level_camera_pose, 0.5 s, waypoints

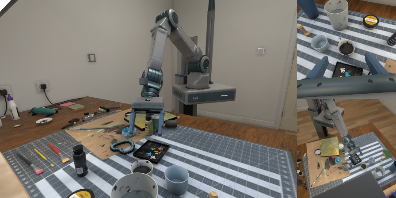R -21 229 454, -14 71 -69, -98 0 20, 88. Camera 344, -1 25 97, 100 5 0
R495557363486571431402500520088

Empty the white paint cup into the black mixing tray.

R492566355483576437403499525088
